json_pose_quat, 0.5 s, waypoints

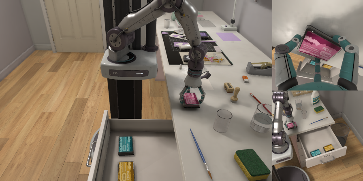R 216 328 175, 0 1 -100, 100 0 0, 81, tips 0 -49 124, 40 23 123, -40 23 123. Camera 978 98 731, -83 -2 -56, -3 100 0
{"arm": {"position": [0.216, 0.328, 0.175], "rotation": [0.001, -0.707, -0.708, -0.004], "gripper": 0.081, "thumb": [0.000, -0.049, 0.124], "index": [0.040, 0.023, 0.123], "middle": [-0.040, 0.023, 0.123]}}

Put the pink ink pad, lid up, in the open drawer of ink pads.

{"arm": {"position": [0.279, 0.262, 0.212], "rotation": [0.000, -0.707, -0.707, -0.004], "gripper": 0.066, "thumb": [0.000, -0.040, 0.124], "index": [0.022, 0.012, 0.120], "middle": [-0.022, 0.013, 0.120]}}
